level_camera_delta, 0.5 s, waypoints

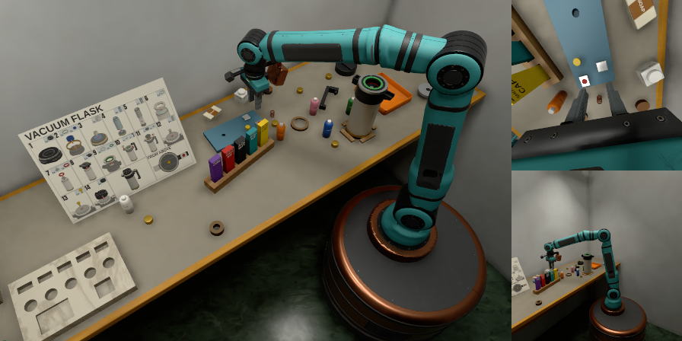R 1 916 976, 1 100 0, -52 0 85, 35. Camera 1017, 0 80 60, 100 -1 0

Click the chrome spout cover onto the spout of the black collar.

R470530503500500501500
